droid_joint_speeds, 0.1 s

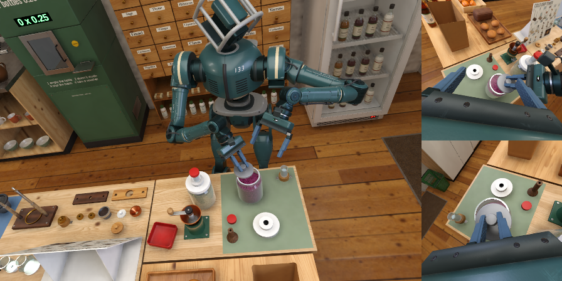R joints 46 7 -55 110 -146 87 22, 444 96 188, 41 49 -76, 76 -64 0, 23. L joints 59 70 -44 137 -112 67 34, 443 194 316, 67 -38 -64, -50 -87 -1, 110. Torso joints 422. Base. Camera 1124 272 1116, -64 -27 -72, -21 96 -17

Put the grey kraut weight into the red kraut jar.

[0.00, 0.00, 0.00, 0.00, 0.00, 0.00, 0.00, 1.00, 0.00, 0.00, 0.00, 0.00, 0.00, 0.00, 0.00, 0.00, 0.000, 0.000, 0.000, 0.00]
